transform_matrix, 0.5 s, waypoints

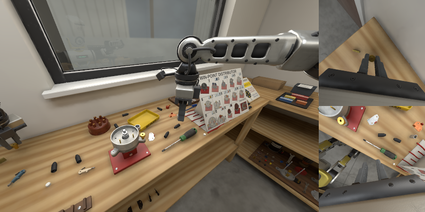R 400 -200 188, 0 0 -100, 85 -53 0, 25. L 593 455 54, 17 23 -96, 79 -61 -1, 17. Base. Head -18 31. Camera 126 -28 414, 82 -26 -51, -31 -95 0
right matrix: 0.535 0.845 -0.004 0.400 0.845 -0.535 -0.001 -0.200 -0.003 -0.003 -1.000 0.188; gripper: 0.025
left matrix: 0.588 0.790 0.175 0.593 0.755 -0.613 0.234 0.455 0.292 -0.005 -0.956 0.054; gripper: 0.017
base: 0.000 0.000 0.000
head: -0.312 0.540

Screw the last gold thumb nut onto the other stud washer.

right matrix: 0.535 0.845 -0.004 0.400 0.845 -0.535 -0.001 -0.200 -0.003 -0.002 -1.000 0.188
left matrix: 0.932 0.303 0.201 0.517 0.294 -0.953 0.073 0.305 0.214 -0.009 -0.977 0.088; gripper: 0.000
